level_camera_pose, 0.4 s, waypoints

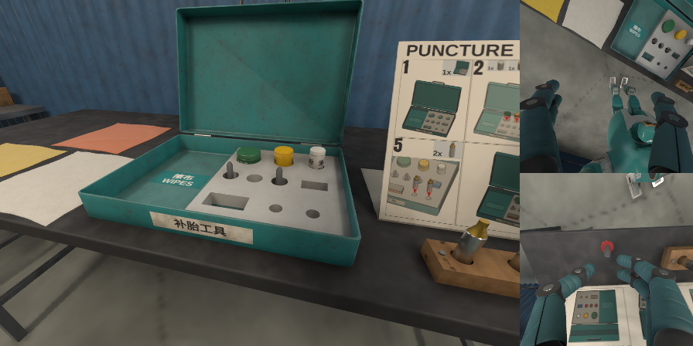R 468 149 108, -1 100 1, -97 -1 23, 30, tips 0 -24 145, 12 23 146, -12 23 146. L -301 -237 221, 0 100 0, 98 0 20, 126, tips 0 75 145, 12 -74 147, -12 -74 147. Base. Head -11 29. Camera 247, 0 48 88, 100 0 0
R617537277499600501403499523030t500500500i500500500m500500500 L425441305500600500598500520126t500500500i500500500m500500500 B500500500 E500500

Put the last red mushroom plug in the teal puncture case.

R617539277500600501403499523027t500502500i500498500m500498500
